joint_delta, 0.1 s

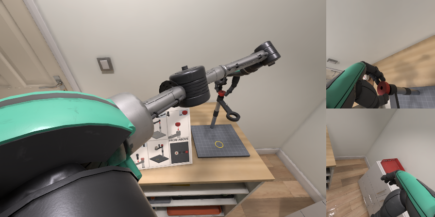R joints 32 94 -1 132 86 -80 43, 386 -299 388, 0 0 -100, 100 0 0, 96, tips 15 -12 123, 21 106 124, 4 106 125, -13 107 122, -28 104 102. L joints 88 13 -65 32 28 -109 80, 631 310 274, -22 4 -98, -21 -98 0, 27, tips 15 -24 124, 24 -66 125, 6 -67 125, -10 -43 56, -22 -41 51. Torso joints 323. Base. Head 52 36. Camera 78 68 592, 47 63 -61, 78 -62 -4

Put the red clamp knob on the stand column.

R497499502499499500500500 L497497500495499505502485t501490498i498506498m500505498r500501500l501501501 B500500500
